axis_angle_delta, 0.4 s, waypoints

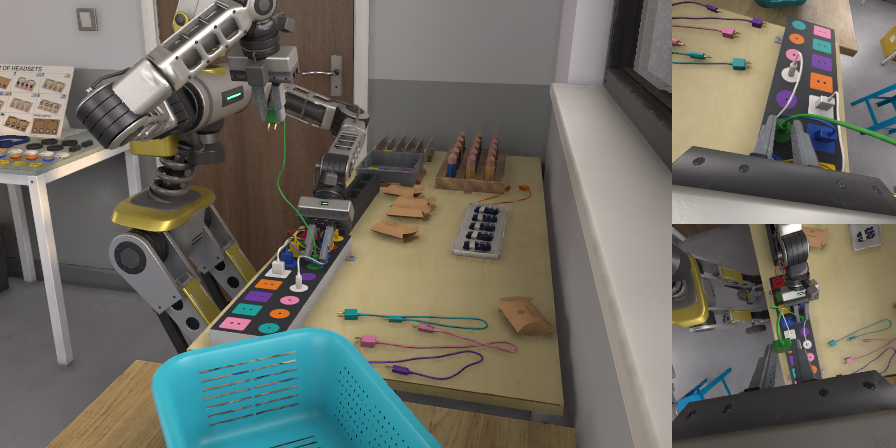R 309 -280 1104, 0 34 -94, 100 0 0, 22. L 370 -218 809, -1 -73 -68, -100 0 0, 22. Base. Camera 727 -1389 1320, -24 91 -34, 97 26 0

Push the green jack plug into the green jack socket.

right position: 0.0 8.5 -3.7; rotation: -0.98 -0.21 0.00 0.6; gripper: 0.0
left position: 0.0 10.1 8.0; rotation: 0.99 -0.05 0.09 2.0
base: 0.0 0.0 0.0
